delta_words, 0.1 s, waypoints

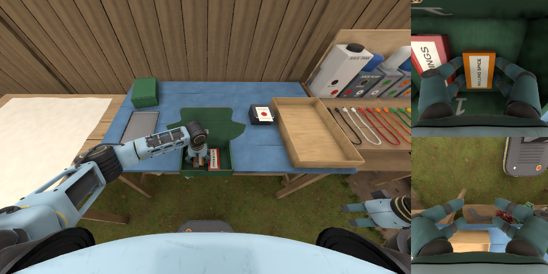R 478 506 46, 0 100 0, -100 0 0, 44, tips 19 -30 114, 19 30 115, -19 31 115, -19 -31 114. L -36 625 310, 0 100 0, -100 0 -1, 50, tips 19 33 131, 19 -34 131, -19 -34 131, -19 33 131. Base. Head 0 54. Camera 1446, 0 81 58, 100 0 0

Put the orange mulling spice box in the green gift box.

R right 0 tipaway 0 close 1t500500499i500500500m500500499r500500500 L up 1 tipaway 0 open 11t500506500i500495500m500495500r500505500 B500500500 E505497
